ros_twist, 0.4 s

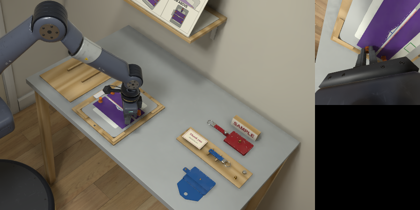R 477 -351 31, 1 0 -100, 63 78 1, 11. Base. Camera -298 -1020 1212, 56 40 -73, 67 -73 13

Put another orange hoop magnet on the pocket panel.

twist: {linear: {x: -0.001, y: 0.000, z: -0.001}, angular: {x: 0.00, y: 0.00, z: 0.00}}
gripper: {position: 0.024}
cmd_vel: {linear: {x: 0.000, y: 0.000}, angular: {z: 0.000}}
